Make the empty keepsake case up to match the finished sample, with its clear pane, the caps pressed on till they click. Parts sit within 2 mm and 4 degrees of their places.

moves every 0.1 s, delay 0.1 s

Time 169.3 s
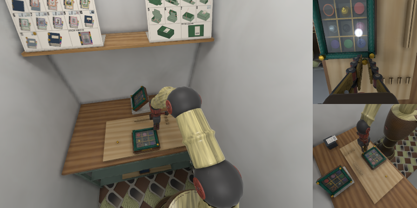C548 R498718386501600500481500598013e524574317

R446491495
R446491495
R446491495
R447491495
R449495495
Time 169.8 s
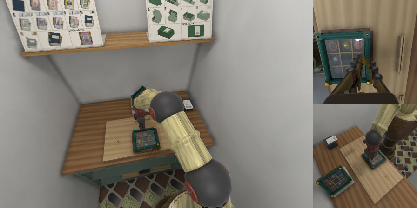C548 R471714384500600500481500598013e510577314

R455503495
R471510496
R488513498
R499509498
R502502499
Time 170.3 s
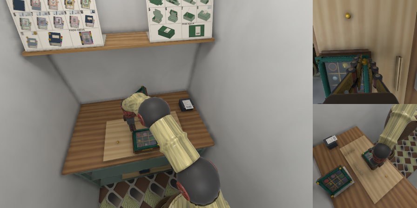C548 R456718383500600500481500598013e501583314

hold
hold
hold
R501502500
R502506500
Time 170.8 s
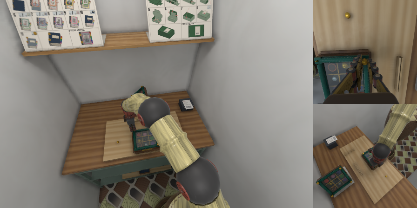C548 R455719383500600500481500598013e500584314

R502509500
R501509499
R501508499
R501508498
hold
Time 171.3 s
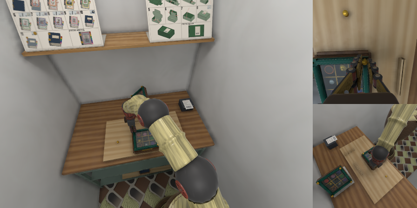C547 R455723384500600500481500598013e500587316

hold
R502505499500500499500
hold
hold
R502502499
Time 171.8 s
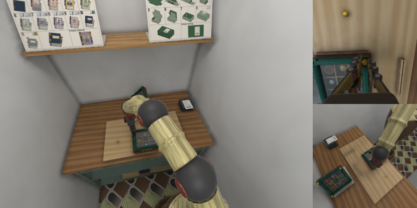C547 R455723385500600500481500598013e499588317

R502500499
R502497499
R502495499
R502494499
hold
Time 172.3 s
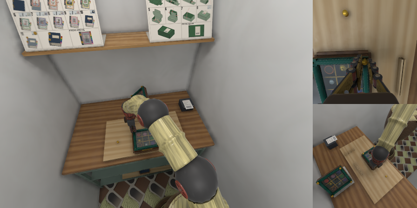C548 R455723384500600500481500598013e500587316

hold
hold
R501496499
R501497499
R501499499
R501500499500500500511
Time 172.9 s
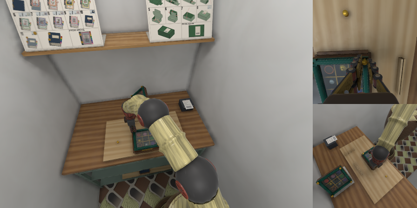C548 R455723383500600500481500598013e500586315

hold
hold
hold
hold
R501498498
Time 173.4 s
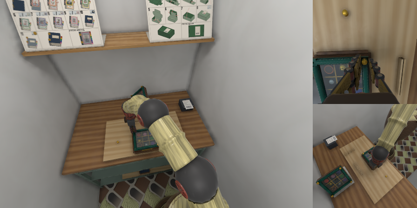C548 R455723384500600500481500598024e500587315

hold
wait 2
R501492499500500500505
R499486498
R490483492
R478487484
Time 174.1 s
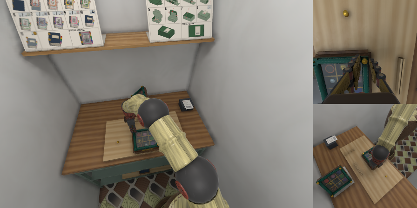C548 R455721383500600500481500598024e500585315

R466495478
R459503474
R458508472
R458508472
R460508474
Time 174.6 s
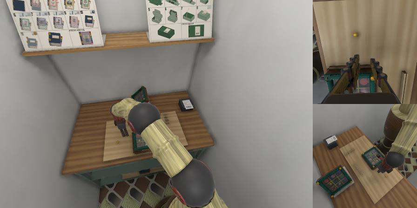C547 R439720374501600500481500598030e491586309

R465509476
R477511483
R489511491
R498507497
hold
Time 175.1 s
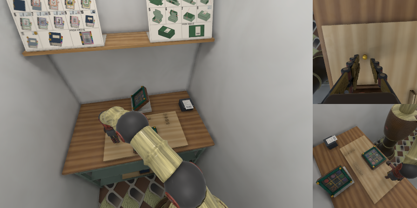C547 R424726365501600500481500598030e483592306

hold
hold
hold
R500503499
R500508500
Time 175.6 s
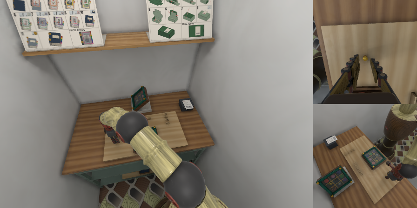C547 R424727364500600500481500598030e482592306

R501513499
R501513499501500501500
R502512498
R502508498
R501503499
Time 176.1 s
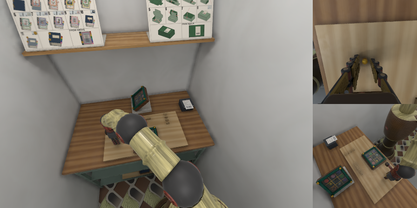C547 R424733364500600500481500598030e481596307

hold
hold
R501498499500500500470
hold
hold
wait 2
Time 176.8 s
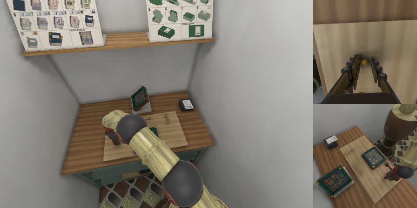C547 R424735365500600500481500598028e481597307

hold
hold
hold
hold
hold
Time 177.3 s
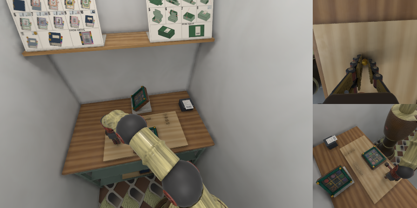C547 R424735365500600500481500598014e481597307

R501490499
R503481497
R515474492
R531474484
R544476479
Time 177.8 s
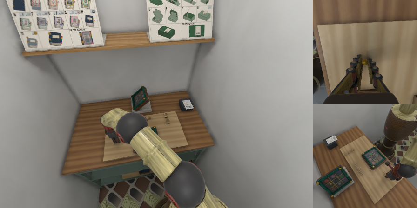C548 R426729363500600501481499598014e483592305

R549478477
R551481476499500499500
R550482476
R549483476
R546485477
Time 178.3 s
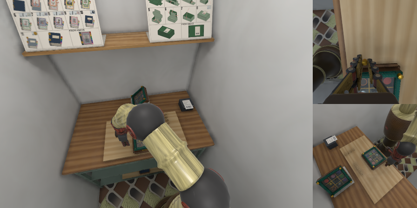C547 R448720353499600501481499598014e496573299

R534494483
R520504490
R507507496
hold
hold
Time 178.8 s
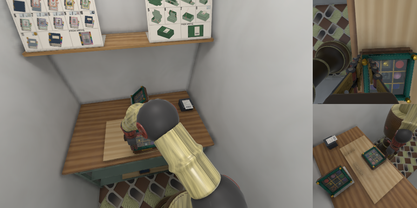C547 R462719346500600500481500598014e502567296

hold
hold
hold
R501502500
R502505500
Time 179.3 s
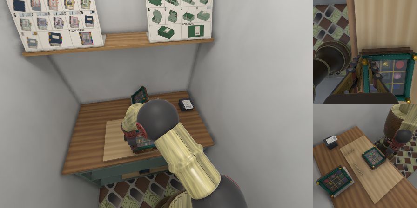C547 R462718346500600500481500598014e503567296

R502507499
R501506499
R501507499
R501507499
R502507498
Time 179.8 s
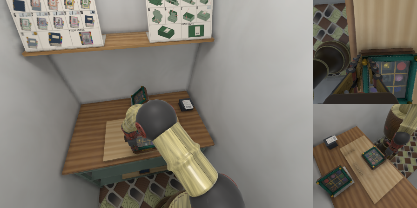C547 R462722346500600500481500598014e502569297

R502505498
R502504499
hold
hold
R502502499
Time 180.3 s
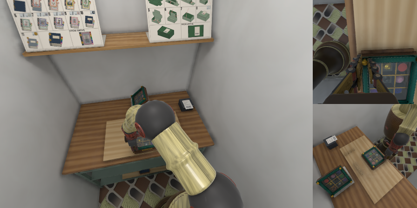C547 R462724347500600500481500598014e501570299

R502499499
R502497499
R502495498
hold
hold
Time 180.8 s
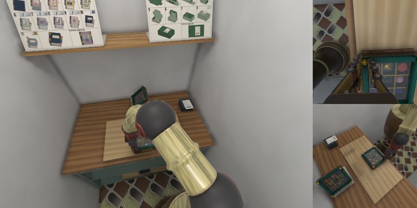C547 R463723346500600500481500598014e502570298

hold
R502496499
hold
R501497499
R501500499
R501501499500500500511
hold
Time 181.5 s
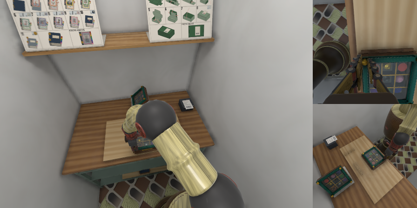C547 R463723346500600500481500598014e502570298

R502498499
hold
hold
hold
hold
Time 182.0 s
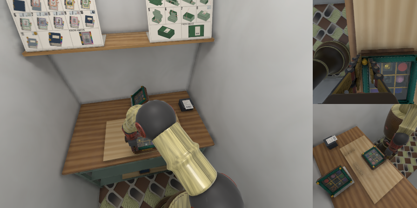C547 R463723346500600500481500598021e502570298

hold
hold
hold
R501490499
R501480499500500500540
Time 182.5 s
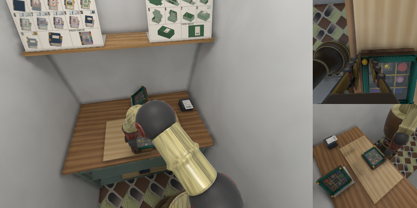C547 R463723346500600500481500598025e502570298

R501463498500500500540
R503451496500500500540
R507444490500500500540
R513446482500500500540
R518450476500500500540
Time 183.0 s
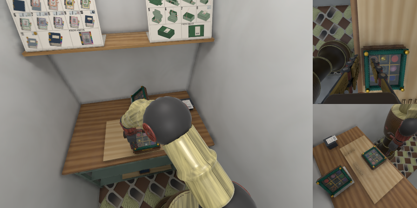C547 R464703344499600500481499598034e508559290

R519454475
R516464479
R511476486499500499500
R505489493
hold
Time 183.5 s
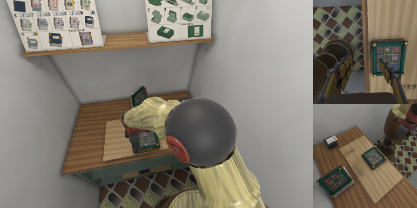C547 R471686335499600501481499598070e519546276

hold
R501498498
hold
hold
hold
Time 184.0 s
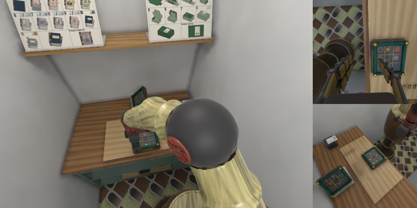C547 R471686334500600500481500598070e520545275

R502498499
hold
hold
R501498498
hold
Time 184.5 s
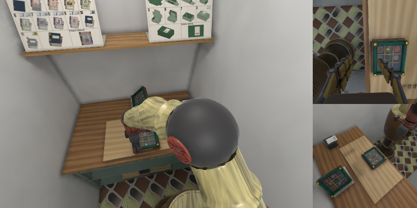C547 R471686334500600500481500598070e520545275

hold
hold
hold
hold
hold
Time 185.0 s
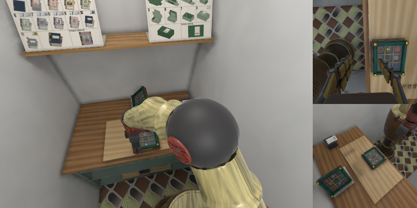C547 R471686334500600500481500598070e520545275

done
